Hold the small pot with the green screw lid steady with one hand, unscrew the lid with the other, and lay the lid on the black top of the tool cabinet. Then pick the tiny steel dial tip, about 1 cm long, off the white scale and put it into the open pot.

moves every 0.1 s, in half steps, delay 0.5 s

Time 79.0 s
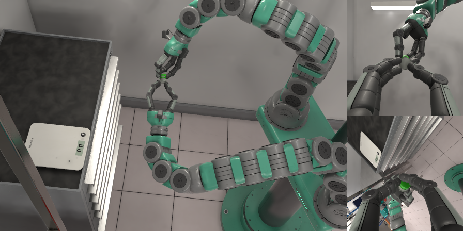C559 R513806478462586466571551549006t500483645i512497642m488517647e597733477 L513810468504465594600503496010t500513644i512485646m488486646e563806385

Rm500484493 Lt500507501i500495500m500494500
Lt500507502m500494501
Lt500506502i500496501
hold
L500498500t500501500i500499500m500499500
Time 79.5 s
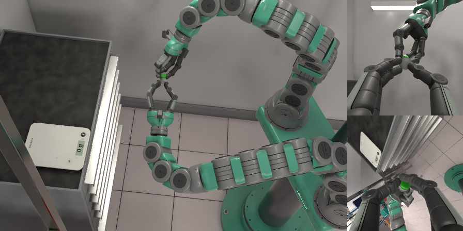C559 R513806478462586466571551549006t500483645i512497642m488517647e597733477 L513811468504465594600503496011t500514644i512485646m488487646e563806385

Lt500499500
hold
hold
hold
Lt500494500i500505500m500505500
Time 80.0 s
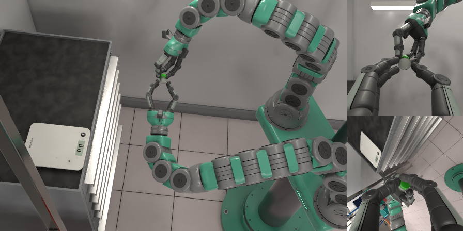C559 R513806477462586466571551549006t500483645i512497642m488516646e597733477 L513810468504465594600503496024t500521646i512480647m488481647e563806385

L500498500
Lt500499499m500505500
Lt500496498i500501499m500501499
L500500500t500493497i500503498m500503498
Lt500492497
Lm500504499
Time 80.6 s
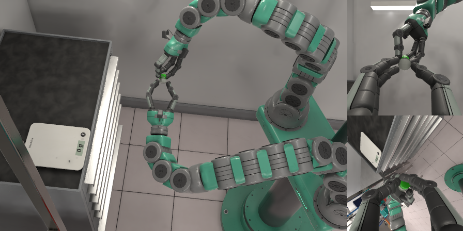C559 R513806477462586466571551549006t500483645i512497642m488516646e597733477 L513810468504465594600503496022t500520646i512481646m488481647e563806385

Lt500496499
Li500502500
Lt500497500i500503500
Lt500496499m500504499
Lt500495498i500504499m500505498
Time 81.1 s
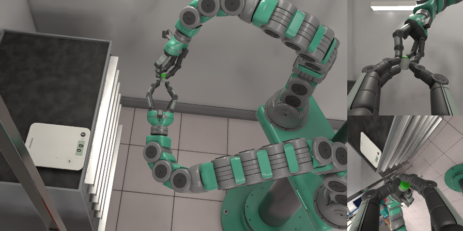C559 R513806478462586466571551549006t500483645i512497642m488516646e597733477 L513810468504465594600503496014t500515645i512484646m488484646e563806385

Lt500494498i500505499
Li500505498m500505498
Lt500493497i500505498
Lt500492496i500506498m500506498
Lt500491496
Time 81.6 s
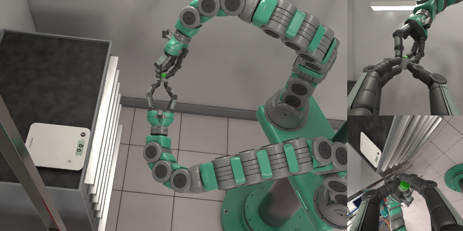C559 R513806478462586466571551549006t500483645i512497642m488516646e597733477 L513810468504465594600503496010t500512644i512485646m488486646e563806385

Lt500490496i500507498m500507498
Lt500490495
Lt500489495i500508497m500508497
hold
Lt500487494i500509496m500509496
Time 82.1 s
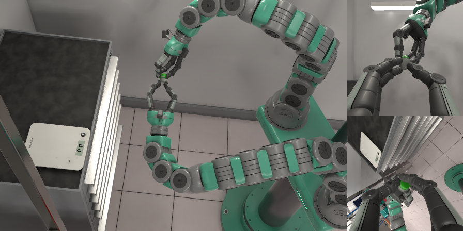C559 R513806478462586466571551549006t500483645i512497642m488516646e597733477 L513810468504465594600503496008t500512644i512487645m488487645e563806385

hold
Lt500486493i500511496m500511496
hold
Rt500505498m500492498 Lt500484492i500512495m500512495
Rt500499500m500499500
Ri500501500m500501500 Lt500483491i500513495m500513495
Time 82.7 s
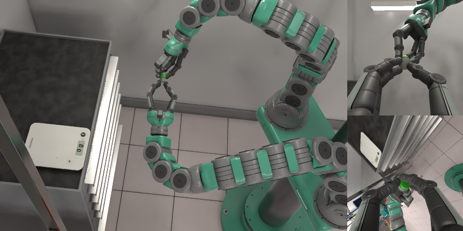C559 R513805478462586466571551549006t500483645i512497642m488516646e597733477 L513810468504465594600503496008t500512644i512487645m488487645e563806385

Rt500498500i500502500m500501500 Lt500482490i500514494m500514494
Rt500498500i500503500m500502499
Rt500497500i500504501m500502500 Lt500480489i500515493m500515493
Rt500492500i500519503m500509500
Rt500494500i500526504m500510500 Lt500479488i500516493m500516493
Rt500497500i500531503m500506500
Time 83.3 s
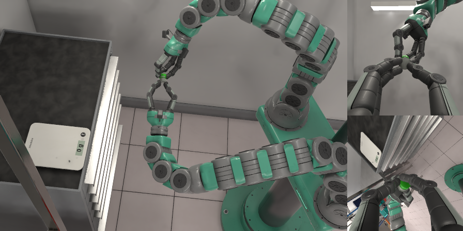C559 R513805478462586466571551549009t500482645i512497642m488518647e597733477 L513810468504465594600503496008t500512644i512487646m488487645e563806385

Ri500516502m500501500 Lt500478487i500517492m500517492
Ri500505501m500497500
Ri500498501 Lt500476486i500519491m500519491
hold
Lt500475485i500520491m500520491
hold
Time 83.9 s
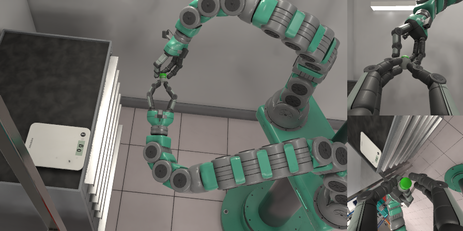C559 R513806477462586466571551549032t500474645i512520645m488527646e597733477 L513810468504465594600503496008t500512644i512486646m488487646e563806385

R500498504487506493500t500501500i500499500
R499496510463518481500t500506499i500496499m500496500
R499496516444526470500t500502500i500498500m500498500
R499496520437528462500t500504499i500496499m500497499
R499496518439524458500t500499500i500500501m500499500
R499496518441522454500
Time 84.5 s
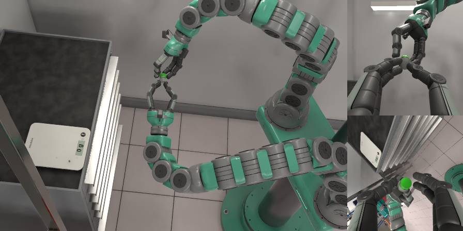C559 R513806477462586465571551549032t500475646i512524647m488524646e597733477 L513810468504465594600503496007t500512644i512486646m488487646e563806385

R499500518444520450500m500500501
R499500516446516446500
R497500516448512443500i500500499
R499504516450508441500
R499510508461506451500
